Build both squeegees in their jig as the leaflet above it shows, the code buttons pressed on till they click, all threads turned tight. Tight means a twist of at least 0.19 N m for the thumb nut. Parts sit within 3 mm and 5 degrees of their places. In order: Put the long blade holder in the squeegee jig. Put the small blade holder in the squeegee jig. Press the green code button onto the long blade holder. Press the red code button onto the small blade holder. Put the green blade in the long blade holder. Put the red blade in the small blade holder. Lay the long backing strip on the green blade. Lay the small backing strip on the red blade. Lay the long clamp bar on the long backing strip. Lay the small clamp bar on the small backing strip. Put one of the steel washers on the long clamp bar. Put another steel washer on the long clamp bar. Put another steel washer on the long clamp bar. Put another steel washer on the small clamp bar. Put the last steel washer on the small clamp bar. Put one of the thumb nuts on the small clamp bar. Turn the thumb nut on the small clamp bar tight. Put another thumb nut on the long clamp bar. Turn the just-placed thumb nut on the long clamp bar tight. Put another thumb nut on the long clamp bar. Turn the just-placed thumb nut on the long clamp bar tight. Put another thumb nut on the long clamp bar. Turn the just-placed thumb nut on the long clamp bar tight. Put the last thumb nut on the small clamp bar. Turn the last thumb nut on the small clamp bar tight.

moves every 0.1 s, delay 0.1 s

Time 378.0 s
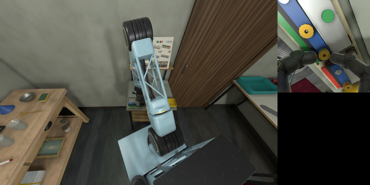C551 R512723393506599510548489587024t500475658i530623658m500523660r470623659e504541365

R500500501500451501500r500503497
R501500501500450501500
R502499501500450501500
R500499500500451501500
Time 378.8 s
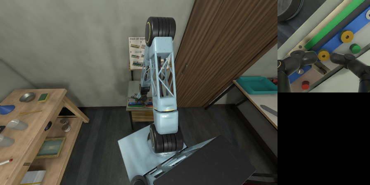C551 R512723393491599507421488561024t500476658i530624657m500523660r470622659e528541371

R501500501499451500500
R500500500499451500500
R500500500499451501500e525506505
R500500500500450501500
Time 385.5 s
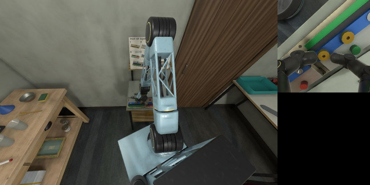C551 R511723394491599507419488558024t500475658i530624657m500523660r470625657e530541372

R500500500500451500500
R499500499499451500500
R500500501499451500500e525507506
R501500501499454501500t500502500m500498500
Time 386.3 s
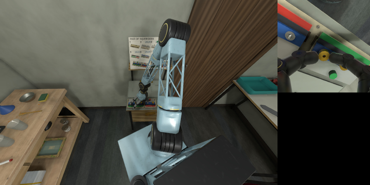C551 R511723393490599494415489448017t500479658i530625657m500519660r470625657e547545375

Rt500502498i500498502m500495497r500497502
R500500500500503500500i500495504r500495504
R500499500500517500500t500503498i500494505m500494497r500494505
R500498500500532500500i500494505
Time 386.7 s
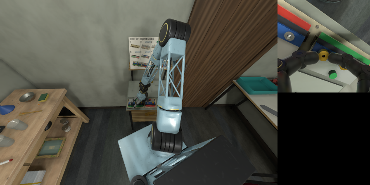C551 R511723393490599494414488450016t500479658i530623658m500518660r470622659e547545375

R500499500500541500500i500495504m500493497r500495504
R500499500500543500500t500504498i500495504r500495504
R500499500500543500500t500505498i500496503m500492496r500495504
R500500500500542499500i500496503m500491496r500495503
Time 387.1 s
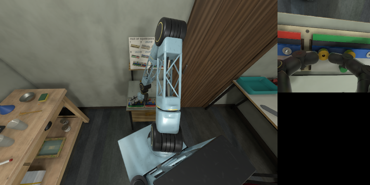C551 R511723394488599500401488499017t500478658i530616664m500519660r470616664e540542373

R500500500500541499500t500506497i500496503m500490495r500496503
R500500499500542500500i500496503r500496502
R500500499500542500500t500507497i500496503m500488494r500496502
R500500499500539500500t500508496i500496502r500496503
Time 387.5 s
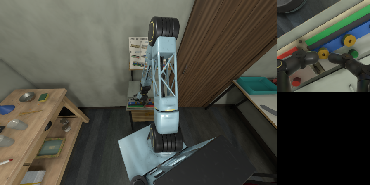C551 R512723394490599506418488556017t500478658i530611667m500519661r470611667e532541371

R499500500500525499500m500487493r500497502
Rt500509496i500497502m500486493r500496503
R500500500500501500500i500495503m500486492r500495503
Ri500494503m500485492r500495503
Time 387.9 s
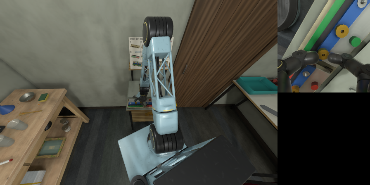C551 R512723394494599509445489583015t500479658i530607670m500518661r470607670e525540370

Rt500510495i500495503m500484491r500495502
Rt500508496m500487493r500497501
Rt500503499i500501499m500496498r500501499
Rt500499500i500503498m500501500r500504498
hold
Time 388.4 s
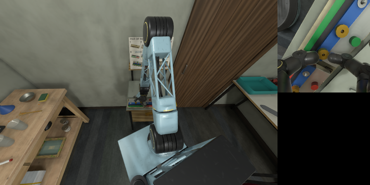C551 R512723394494599509445489583015t500479658i530602673m500518661r470601673e526540370

Rt500498500i500502499m500502500
Rt500498500
Rt500496500i500503499m500504500r500503499
Ri500510493m500504500r500511493
Rt500498500i500514490m500503499r500514490
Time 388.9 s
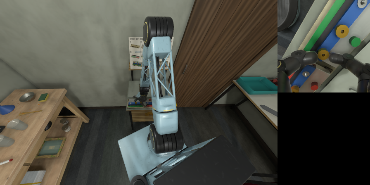C551 R512723394493599509445489582021t500476658i530607671m500521661r470606671e526540370

Ri500514490r500514490
Ri500510493r500510492
Ri500506495r500506495
Rr500502498
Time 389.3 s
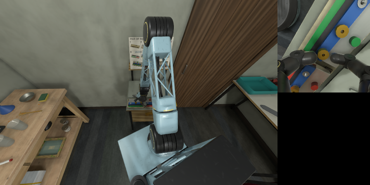C551 R512723394493599509445489582024t500475658i530622659m500523660r470622660e526540370

Ri500502498r500505496
Ri500504496
R501498501
R503491504501499500500r500501499
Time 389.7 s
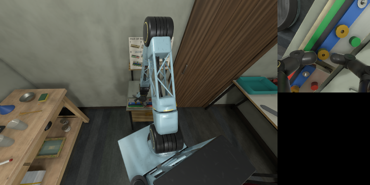C551 R512723394493599509445489582025t500475658i530622660m500523660r470624658e526540370

R506485509502497500500i500503497
R513489524504493499500t500501500i500505496m500499500
R520498541507489498500
R525503553508487498500i500503497
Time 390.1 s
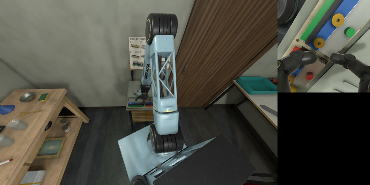C551 R515719401494599513439486578024t500475658i530623658m500523660r470625657e528537368

R527503555509487498500
R527503555509486498500
R526503555509486497500
R526503556510487496500
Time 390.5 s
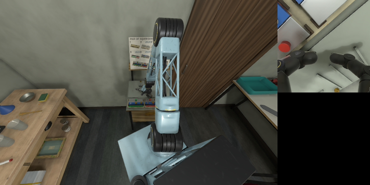C551 R525720421493597522426480564023t500475658i530625657m500522660r470625657e538542373

R526503555510487496500
R527503555510487496500
R527503555510487496500
R526503555510487495500
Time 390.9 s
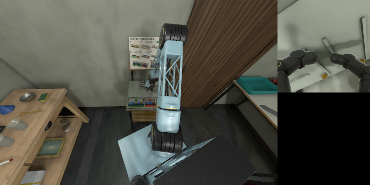C551 R537721447493594534413478544023t500475658i530625657m500522660r470625657e547549378

R525503554510487494500
R525503553510487494500
R524503549509489495500
R519502539507492496500
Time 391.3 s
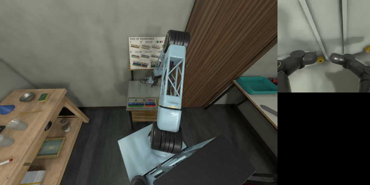C551 R547722469493589544405481524023t500475658i530625657m500522660r470625657e556558383

R512501527505494497500
R505501513
R502500504502499499500
hold
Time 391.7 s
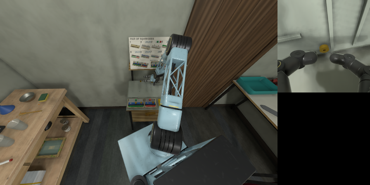C551 R552723479493587548403483516023t500475658i530625657m500522660r470625657e561563386

hold
R498508506
R497516512
R496520513
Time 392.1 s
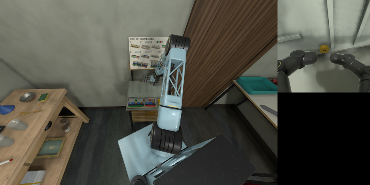C551 R552724480493587549403484516023t500475658i530625657m500522660r470625657e560564387

R498515511
R499508505
hold
Rm500501501
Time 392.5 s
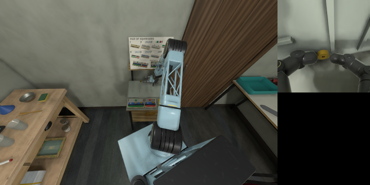C551 R550730484493587549403484516022t500475658i530625657m500521659r470625657e559571391

R500501500t500501500m500499501
Rt500505500m500496501
hold
Rt500505500m500496501
Rt500500499i500499501m500498499
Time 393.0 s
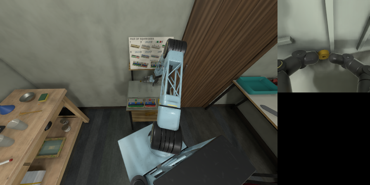C551 R550730484493587549403483516018t500478658i530625657m500520660r470625657e559571391

Rt500502498i500495505m500494497r500496503
R500501500i500493506r500493506
R500497500t500505498i500493506m500492497r500493506
R501493499i500492506r500492506
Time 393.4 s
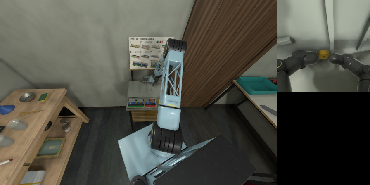C551 R550730484493587549403483516018t500478658i530620661m500519659r470620661e559571391

R501488498t500504498i500492506m500493497r500492506
R501486495t500502499i500492506m500495498r500492506
R500484493i500492505r500492505
R500484492i500495503
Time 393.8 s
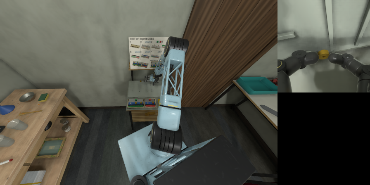C551 R551726483493587549403484516017t500478658i530611668m500519660r470611668e560568389

R501489495r500497502
Ri500497502r500496502
R500500500
Rr500498501
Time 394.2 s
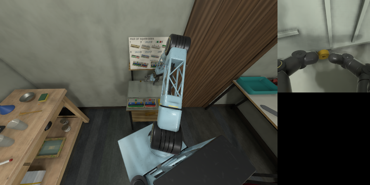C551 R551722481493587549403484516017t500478658i530606671m500519660r470605672e560563386

Ri500499500r500499500
R500500500
R499500494
R496500482499498500500i500499500
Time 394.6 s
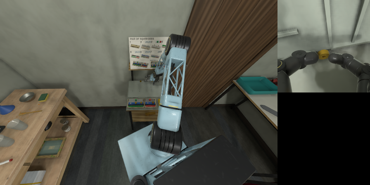C551 R551722481493587549403484516017t500478658i530604672m500519660r470602672e560563386

R487499470498493499500
R475498461496486498500
R464498456495481498500t500503498i500498501m500494497r500499501
R460498454495479499500t500504498i500496502m500493496r500496502
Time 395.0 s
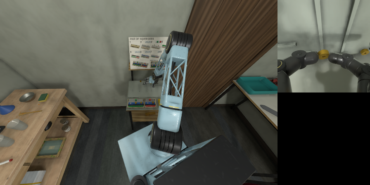C551 R544722468489589545401486503017t500478658i530603672m500519660r470602672e560559384

R458498454495478499500i500495503m500492496r500495503
R458498454495477499500t500505498i500495503r500495503
R457498454495477500500i500496502m500490495r500496502
R458498453496477501500t500506497
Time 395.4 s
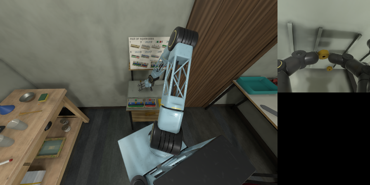C551 R527721449479592534404488473017t500478658i530597675m500519660r470598675e562554379

R458498454497477502500i500498501m500489495r500498501
R458498454498477503500
R458499453498477504500
R458499453498477504500
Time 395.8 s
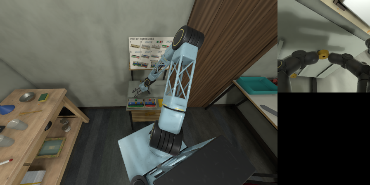C551 R509720429468592523418485445017t500478658i530595676m500519660r470595676e567553377

R458499454499477505500
R457498454500478505500
R459498454501478506500
R459499455501479506500
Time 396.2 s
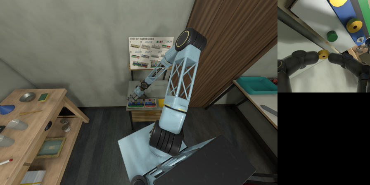C551 R492719410458590511440481422017t500478658i530595676m500519660r470595676e572556378

R466500462501482506500
R474499472501486505500
R485500483500492504500
R494500493
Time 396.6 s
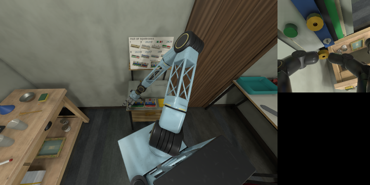C551 R479719396450587502461480410017t500478658i530595676m500519660r470595676e573560381

hold
R499500500t500504498i500499500m500492495r500499500
Rt500503499i500501499m500494497r500501499
R504502497i500504498r500504498
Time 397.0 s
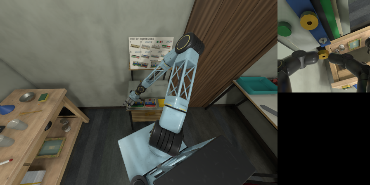C551 R478719395449586501462478410017t500478658i530594676m500519660r470594677e576563381

R511505493i500506497r500506497
R511506492i500505498r500505497
R504506495
R498505498i500503499r500503499
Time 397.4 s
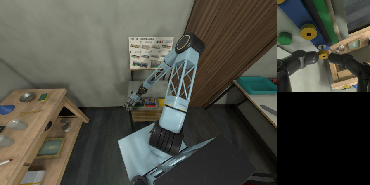C551 R481721393449586501462478410017t500478658i530600674m500519660r470600674e575562381

R498504500500503499500e480492502
R500502499500507499500e467485500
R500502499500511500500i500499500r500499501
R499501499500514500500t500504498i500497501m500493496r500497501
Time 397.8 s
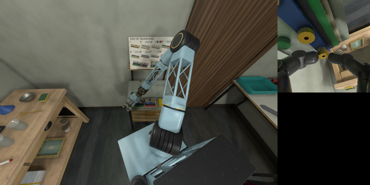C551 R481722392449586504457478413017t500478659i530602673m500518660r470603673e568559382

R499501499500516500500t500505498i500496502m500492496r500496502
R499501499501513499500t500506497i500495502m500491495r500496502
Rt500507497m500490495r500496502
R500501500i500497502
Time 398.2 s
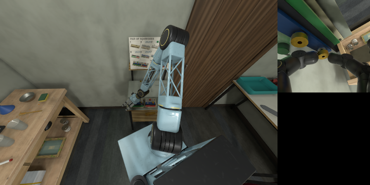C551 R481722392451586514441479422017t500477658i530597675m500518659r470598675e551553381

Rr500497501
Ri500499501
Rt500503499i500499500m500495498r500499500
Rt500499500i500500499m500499500r500502499
Ri500501499m500501500
Rt500499500
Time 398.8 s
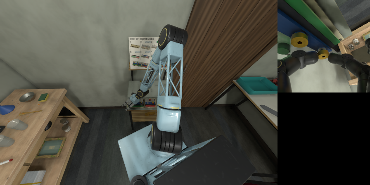C551 R481722392451586514441479422018t500477658i530595676m500519660r470596676e548552381

Rt500499500m500502500
Rt500498500
Rt500497500m500503500
Rm500502500
R500500500498501496500m500501500
R499499500496502489500t500501500i500513493m500501500r500513493
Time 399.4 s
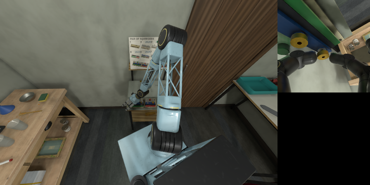C551 R481723392451586514441479422024t500474658i530596676m500521660r470597675e548552381

R497498501494502484500i500517491r500520488
R497497500493503482500i500516490r500520488
R498497501492503481500i500515490r500514490
R498497501492503481500i500512491r500508493
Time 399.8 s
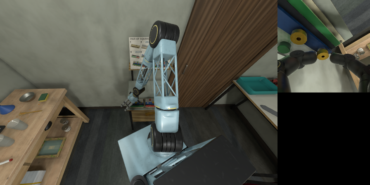C551 R481723393468594509435485425024t500475658i530611668m500522660r470614665e533546376

R497498501492503482500i500509493r500504496
R498499501493503484500
R499499501495502488500i500504496r500505496
R499499500498501493500
